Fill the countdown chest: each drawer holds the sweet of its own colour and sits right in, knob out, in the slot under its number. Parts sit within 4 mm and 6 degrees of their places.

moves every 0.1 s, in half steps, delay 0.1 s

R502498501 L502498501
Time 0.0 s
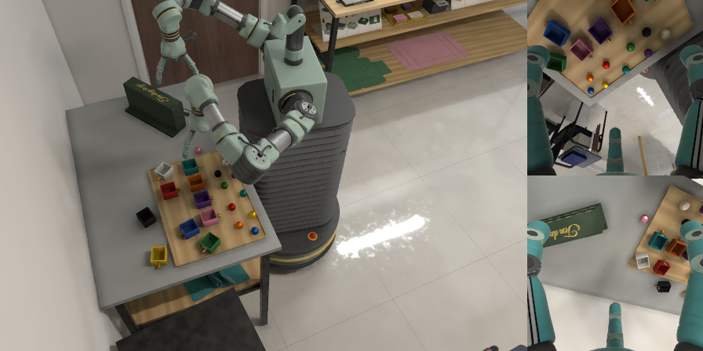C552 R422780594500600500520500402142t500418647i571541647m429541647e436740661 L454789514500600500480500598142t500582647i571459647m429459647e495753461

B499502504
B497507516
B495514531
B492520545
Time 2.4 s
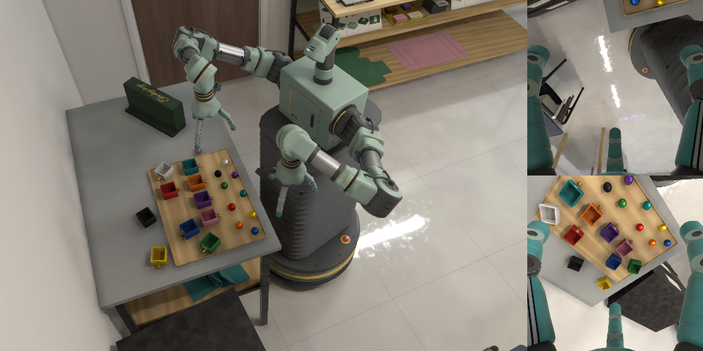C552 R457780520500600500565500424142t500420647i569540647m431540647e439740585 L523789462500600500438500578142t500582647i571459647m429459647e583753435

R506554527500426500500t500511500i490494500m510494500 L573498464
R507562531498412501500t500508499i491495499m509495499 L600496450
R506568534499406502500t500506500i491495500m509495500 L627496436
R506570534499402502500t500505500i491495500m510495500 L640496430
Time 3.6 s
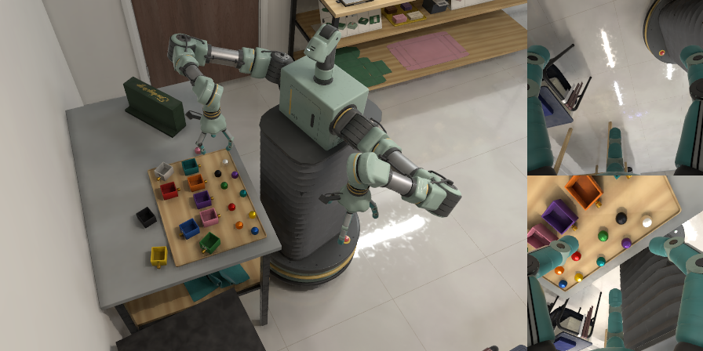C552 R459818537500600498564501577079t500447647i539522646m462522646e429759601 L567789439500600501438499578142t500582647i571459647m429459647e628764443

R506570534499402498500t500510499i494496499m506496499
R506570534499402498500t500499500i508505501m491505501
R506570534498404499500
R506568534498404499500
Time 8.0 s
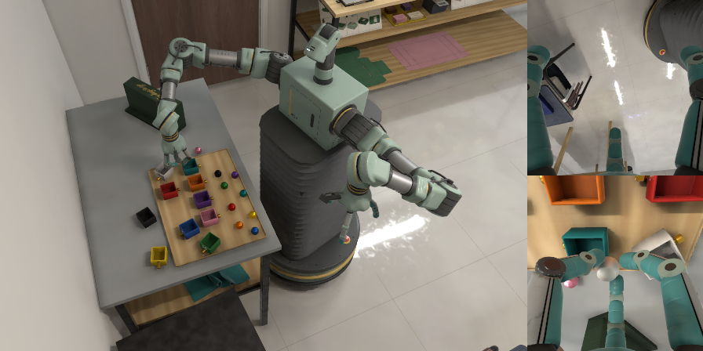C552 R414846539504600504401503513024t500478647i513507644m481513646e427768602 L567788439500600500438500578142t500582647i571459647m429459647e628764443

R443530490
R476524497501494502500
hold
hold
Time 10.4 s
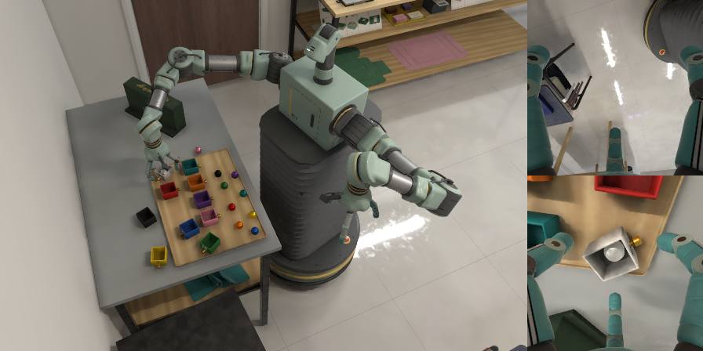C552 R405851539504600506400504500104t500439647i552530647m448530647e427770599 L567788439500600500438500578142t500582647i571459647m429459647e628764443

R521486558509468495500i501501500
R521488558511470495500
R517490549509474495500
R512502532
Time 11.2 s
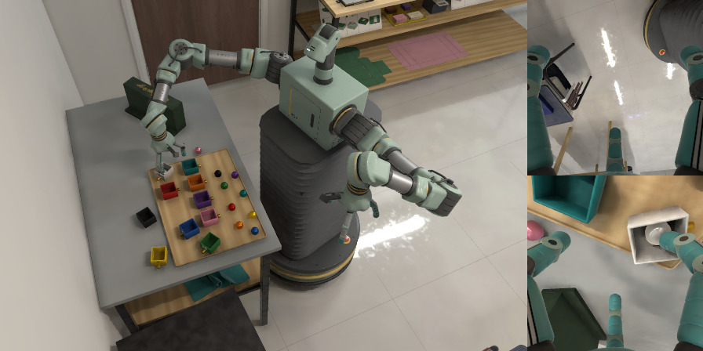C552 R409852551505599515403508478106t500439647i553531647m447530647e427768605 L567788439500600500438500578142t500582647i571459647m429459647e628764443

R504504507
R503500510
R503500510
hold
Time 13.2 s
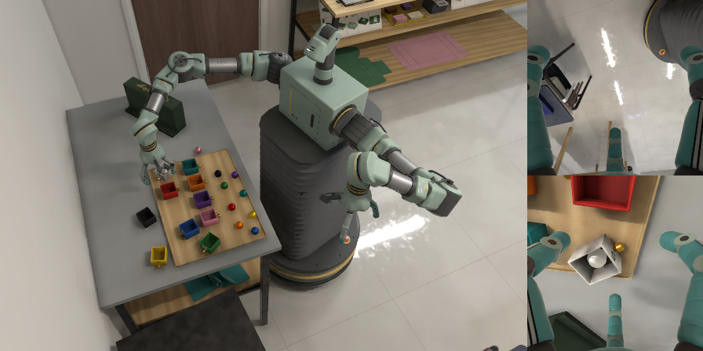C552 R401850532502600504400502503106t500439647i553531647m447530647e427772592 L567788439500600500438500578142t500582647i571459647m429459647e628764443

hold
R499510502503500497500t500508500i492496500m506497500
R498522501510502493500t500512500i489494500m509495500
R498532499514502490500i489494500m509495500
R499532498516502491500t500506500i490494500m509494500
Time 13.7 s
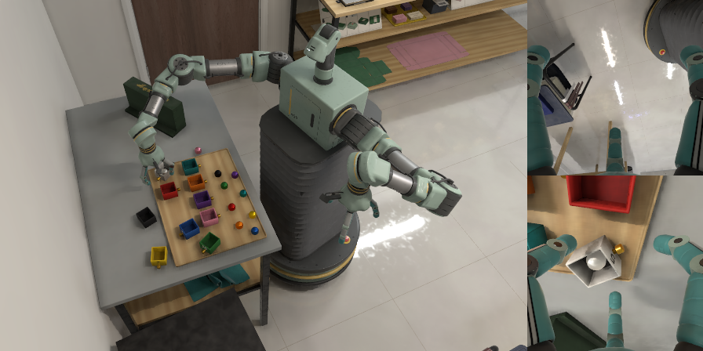C552 R400853532506599508400505504087t500449647i544525647m455526647e428774587 L567788440500600500438500578142t500582647i571459647m429459647e628764443

R500526500512500492500t500504500i490494500m510494500
R501516502t500504500i490494500m510494500
Rt500509500i490494500m511494500
Rt500512500i490494500m511494500
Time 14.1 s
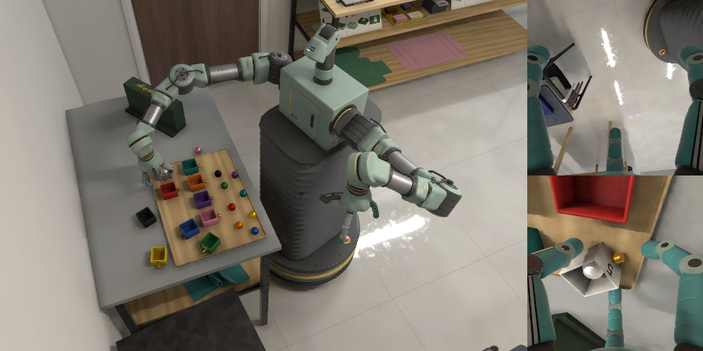C552 R400857532509599514400509505065t500455647i532519647m466520647e429777582 L567788439500600500438500578142t500582647i571459647m429459647e628764443

R501498504500500500500t500512500i496497500m510494500
Rt500513499i496497500m506497499
R501498502t500502499i498499499m504497498
R501494502t500504498i493497498m508493496
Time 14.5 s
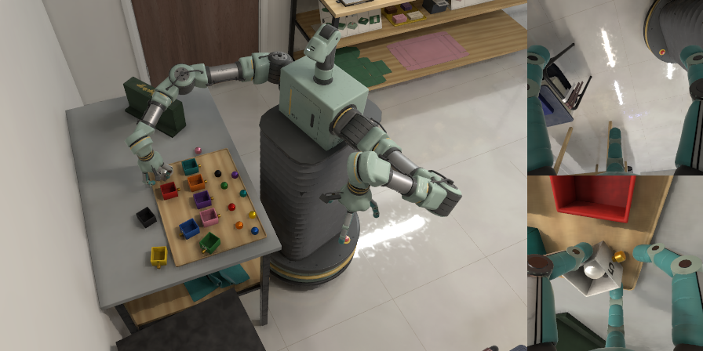C552 R400857532509599514400509505051t500464647i526515646m471519648e429777581 L567788439500600500438500578142t500582647i571459647m429459647e628764443

R502474508500506500500t500504498i493496498m510490496
R505448517500516500500t500508498i493496498
R512434540500544500500t500509498m507491498
R519434563502570499500m506491498
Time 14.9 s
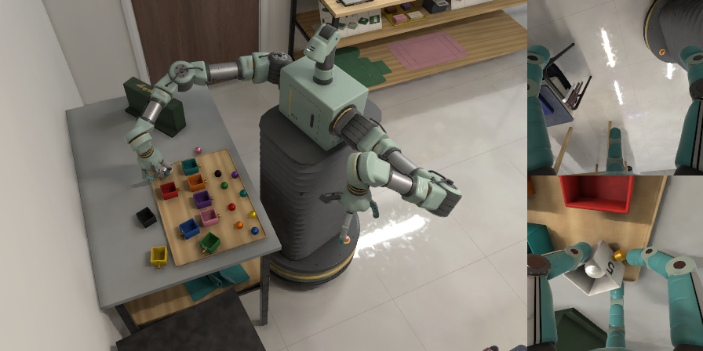C552 R401851534510599513402508515044t500462647i519511644m475518646e429772586 L567788439500600500438500578142t500582647i571459647m429459647e628764443

R521444579501590498500
R523454585501598498500e494474608
R523460587499602498500t500508498m506489497e498480615
R525462586501602498500
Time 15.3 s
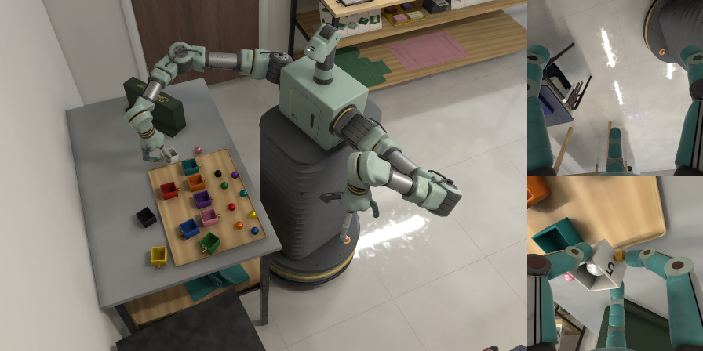C552 R405842548517598505427509567044t500463647i518510644m474518647e427767606 L567788440500600500438500578142t500582647i571459647m429459647e628764443

R525462586499602496500
R528464588499600496500
R528462588499600498500
R527462586501600498500
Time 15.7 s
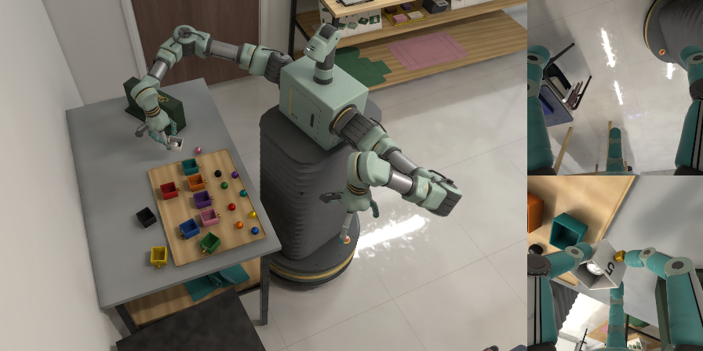C552 R409835563518598493481510598044t500463647i518510644m474518647e430766630 L567788440500600500438500578142t500582647i571459647m429459647e628764443

R527462586501602496500
R527462584499602496500m505489497
R529462583499602498500
R529464583499600498500
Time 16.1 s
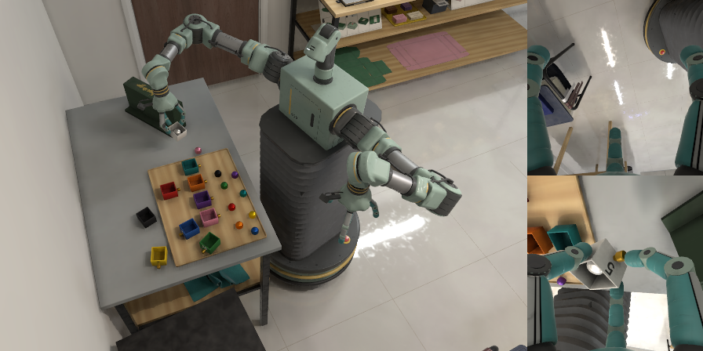C552 R414829578511598483543510590044t500463647i518510644m473517647e439770652 L567788440500600500438500578142t500582647i571459647m429459647e628764443

R529464583499600498500
R529464583499600498500
R529462583499602498500
R529462583499602498500
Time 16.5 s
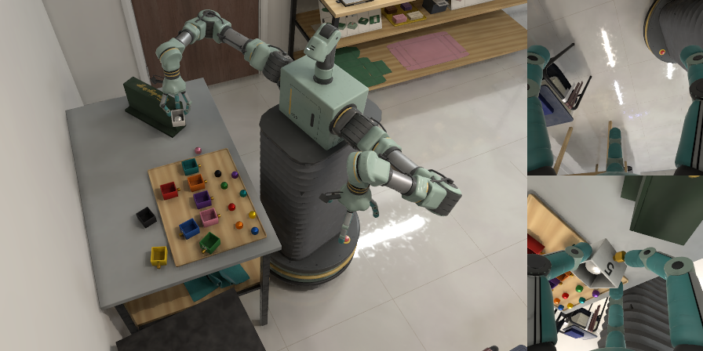C552 R418822593499598479588511547044t500463647i518510644m473517647e450777668 L567788440500600500438500578142t500582647i571459647m429459647e628764443

R529462583498600499500
R528462581499600498500
R528462581500600500500e543540533
R528464579500600500500e534538523
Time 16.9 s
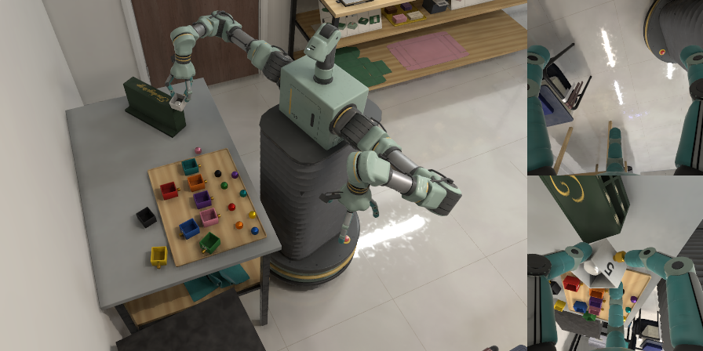C552 R423816608487597482598511486044t500463647i518510644m473517647e460784677 L567788440500600500438500578142t500582647i571459647m429459647e628764443

R526464576500596500500
R525466570499588498500
R521474556499570498500
R516480541500552500500e516494512
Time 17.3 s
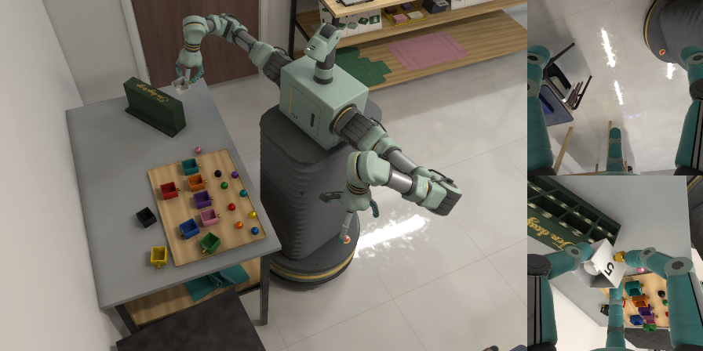C552 R427811621479597490576510436044t500463647i518510644m473517647e465790681 L567788440500600500438500578142t500582647i571459647m429459647e628764443

R509488522502530499500
hold
hold
hold
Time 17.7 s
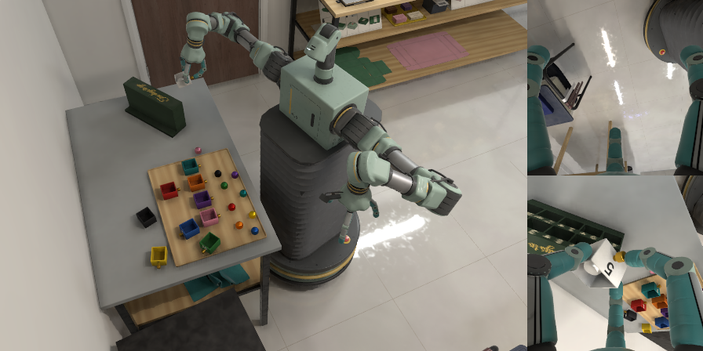C552 R428809624478597494567510426044t500463647i518510644m473517647e467788682 L567788440500600500438500578142t500582647i571459647m429459647e628764443

hold
R485508519499492504500
R463520538498482507500e533514520
R439538562496472509500e547526526
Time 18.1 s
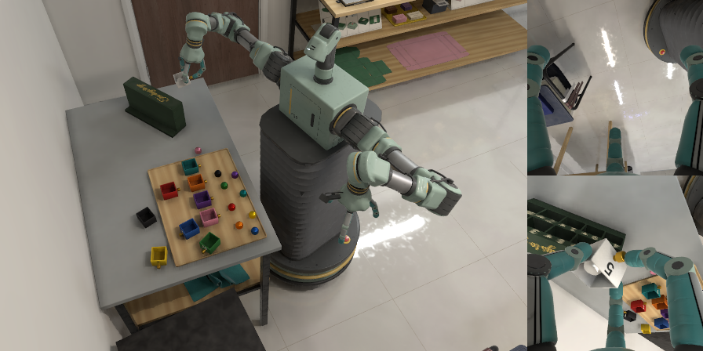C552 R425811627477597492570511430044t500463647i518510644m473517647e469790683 L567788440500600500438500578142t500582647i571459647m429459647e628764443

R424548576495466512500e549530523
R415556586493462512500e543536519
R409558589494460514500e533528513
R408560590494460514500e518524505
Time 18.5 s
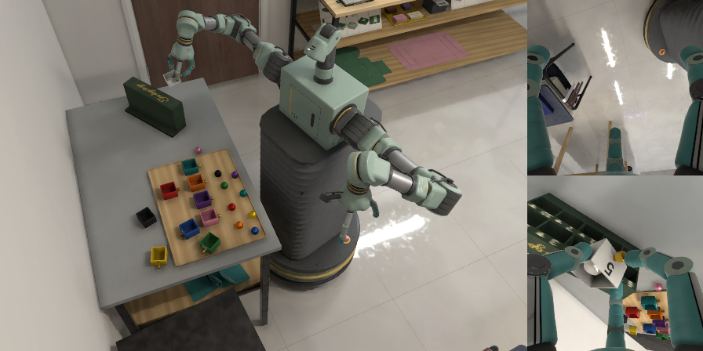C552 R410821641474595483584514447044t500463647i518510644m473517647e477795687 L567788440500600500438500578142t500582647i571459647m429459647e628764443

R407558588492460515500e501518498
R406558586491460513500e483504491
R408558583491460513500e464494484
R410552568491462511500
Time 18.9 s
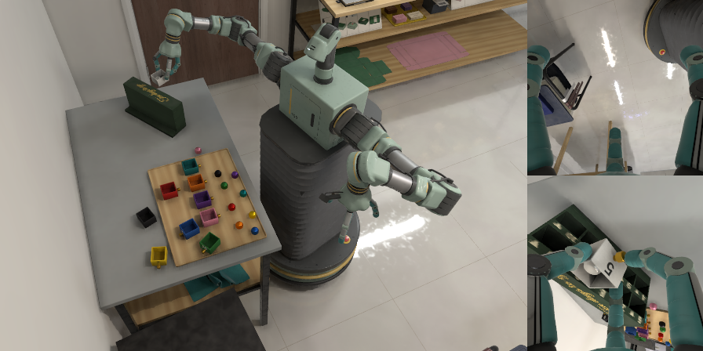C552 R393832656473592471593517468044t500463647i518510644m473517647e475796686 L567788440500600500438500578142t500582647i571459647m429459647e628764443

R416542548493468510500
R434524515496480507500
R454508491
R476498482499496504500
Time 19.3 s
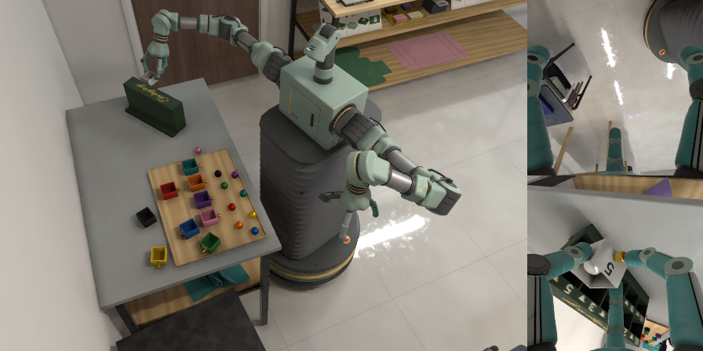C552 R379838660475590463596520482044t500463647i518510644m473517647e465791681 L567788440500600500438500578142t500582647i571459647m429459647e628764443

hold
hold
hold
R502496499500502500500
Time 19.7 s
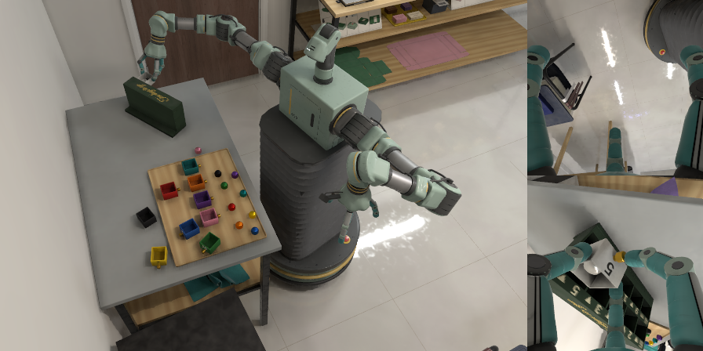C552 R378838659474589463596521483044t500463647i518510644m473517647e464790680 L567788440500600500438500578142t500582647i571459647m429459647e628764443

hold
hold
R522508504
R544522508
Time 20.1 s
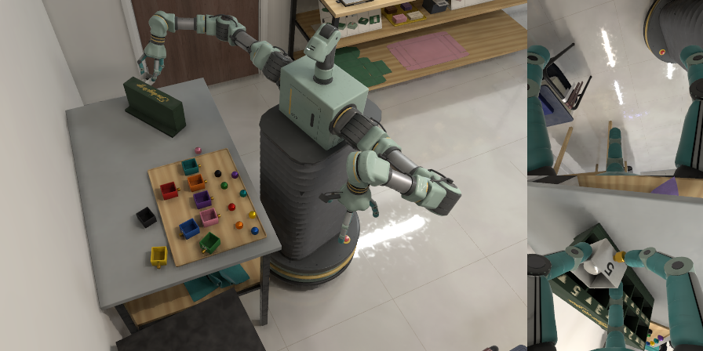C552 R379838659474589463596521482044t500463647i518510644m473517647e465791680 L567788440500600500438500578142t500582647i571459647m429459647e628764443

R572546504e566556533
R586562495e581566535
R586572489e577566527
R572572489e566554518
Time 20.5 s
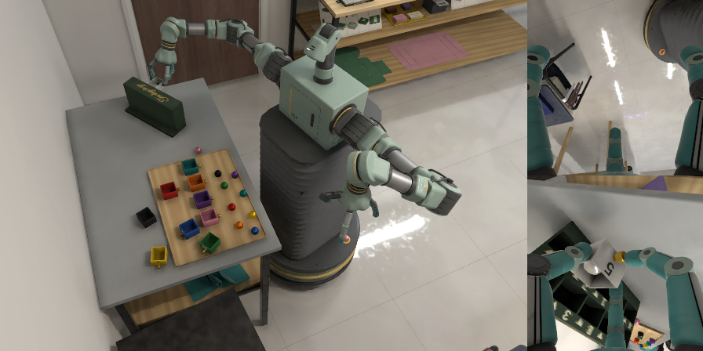C552 R392849659473589464596521482044t500463647i518510644m473517647e478802686 L567788440500600500438500578142t500582647i571459647m429459647e628764443

R545560491e538538508
R524546495
R508528498501500498500
R502512499505500494500
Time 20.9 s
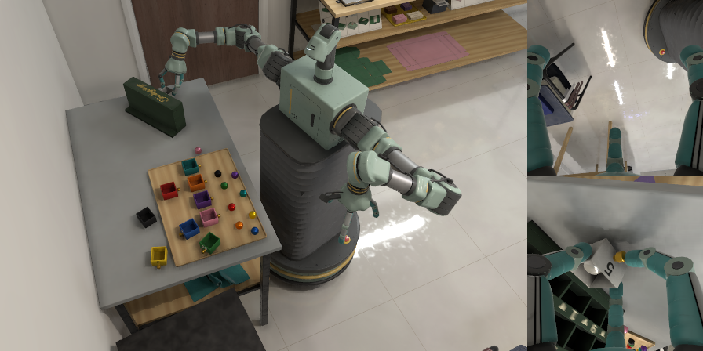C552 R398859658474589464596521482044t500463647i518510644m473517647e483807688 L567788440500600500438500578142t500582647i571459647m429459647e628764443

R500500500512500490500
R502494499517500487500
R501492498522500483500
R499492498523500481500
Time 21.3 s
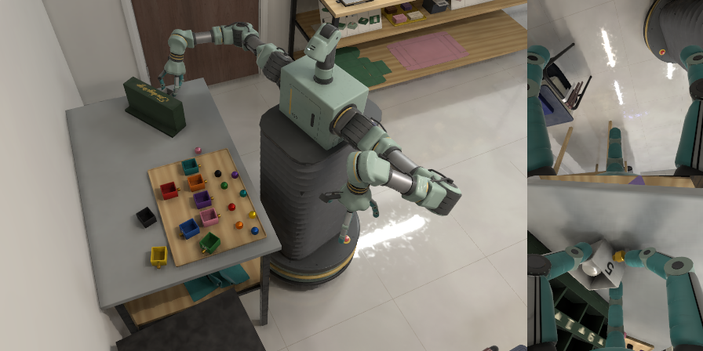C552 R398859658481594472597515484044t500462647i518510644m472517647e479802687 L567788440500600500438500578142t500582647i571459647m429459647e628764443

R499492498522500483500
R500492500519500486500
R502494499512500490500
R502496499507500494500
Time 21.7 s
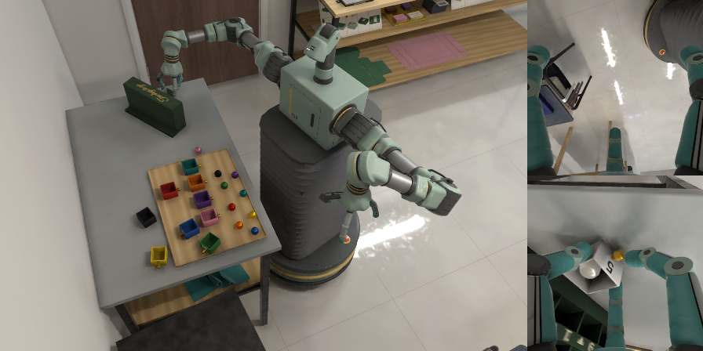C552 R398858658489598484599508485044t500463647i518510644m472517647e473796685 L567788440500600500438500578142t500582647i571459647m429459647e628764443

R502498499503500497500
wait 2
Rt500506499m505493498
Rt500502500m502497500
R502496501t500499500i501500500m499500500
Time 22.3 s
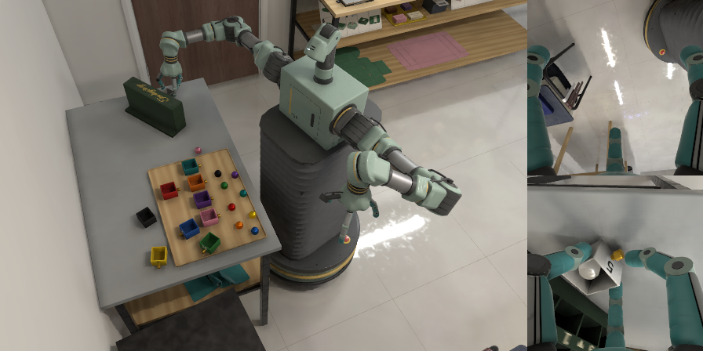C552 R398858658491598485599507485046t500462647i518510644m472518647e472795684 L567788440500600500438500578142t500582647i571459647m429459647e628764443

Rt500498500i502501500m498501500
Rt500497499i504502500m497501499
R502494499t500496500i504503501m497502500
R502486499t500489500i518511502m489506500
R502476499t500482500i525515502m483509500
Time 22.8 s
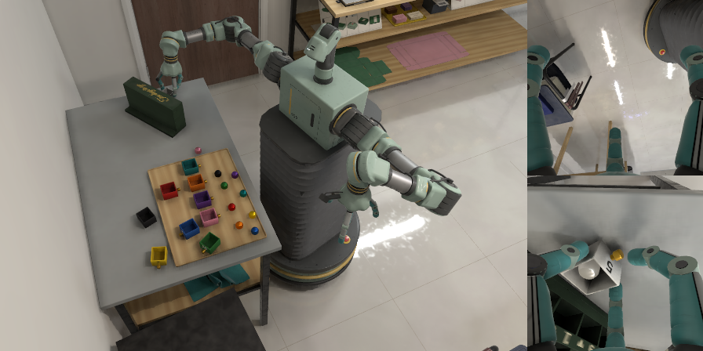C552 R398857658491598485599507485059t500456647i525514645m467520647e472795684 L567788440500600500438500578142t500582647i571459647m429459647e628764443

R502468501t500483500i525514502m483509500
R502466501t500492499m488506499
R502472501t500499500e498500499
R500482500t500501500
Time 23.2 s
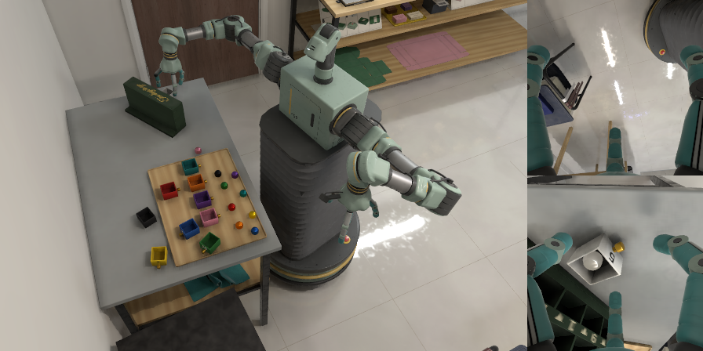C552 R398852658491598485599507485099t500441646i549528647m450529647e472794685 L567788440500600500438500578142t500582647i571459647m429459647e628764443

R500490500i502501499
hold
Ri501501500
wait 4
R504496499
hold
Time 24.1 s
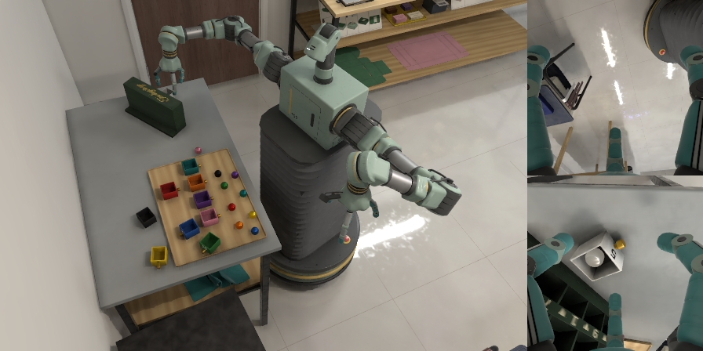C552 R398851658491598485599507485101t500442647i551529647m449529646e472794685 L567788440500600500438500578142t500582647i571459647m429459647e628764443

R504496499
hold
hold
R491494505510508497500t500497500i502501500m498501500
R480492510520518496500
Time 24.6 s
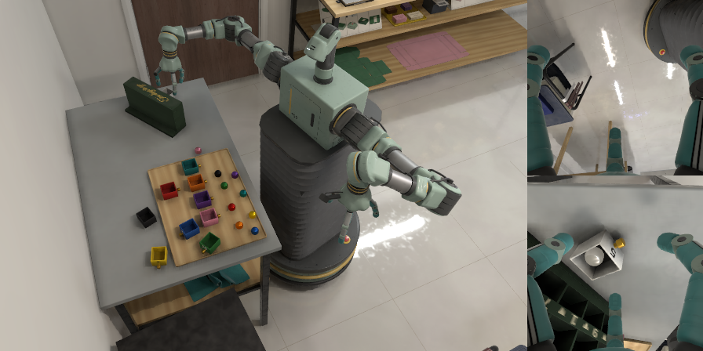C552 R398851658491598485599507485101t500442647i551529647m449529646e471794684 L567788440500600500438500578142t500582647i571459647m429459647e628764443

R467490514529528493500m498501500
R461490516535534492500
R461488516533532490500
R467492514529526492500
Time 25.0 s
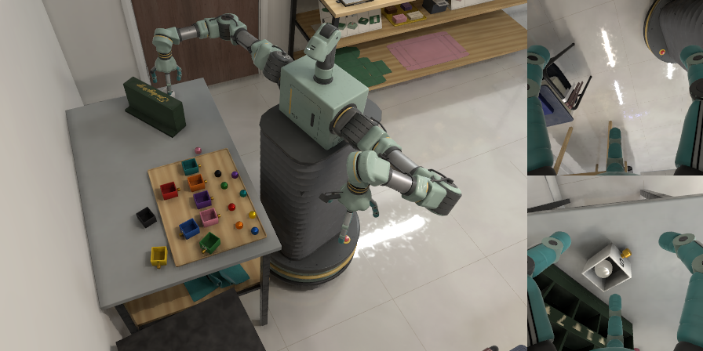C552 R392850661494600504595507469105t500439647i552530647m447530646e461787678 L567788440500600500438500578142t500582647i571459647m429459647e628764443

R482504509517516495500
R493516504
R501520504
R502516501
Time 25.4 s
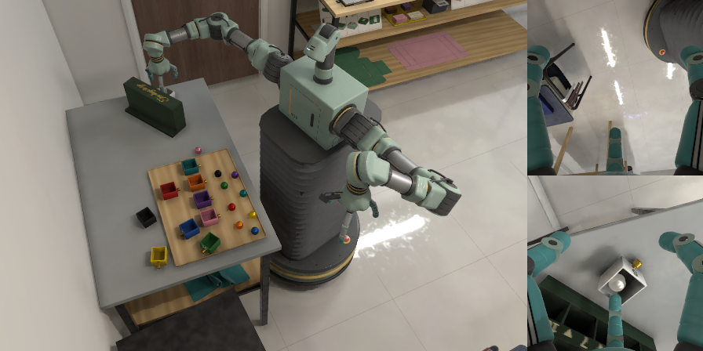C552 R389852663499599515592507461106t500439647i552530647m447530646e456785674 L567788440500600500438500578142t500582647i571459647m429459647e628764443

R503508503
R506502505
R509500508
R509500508
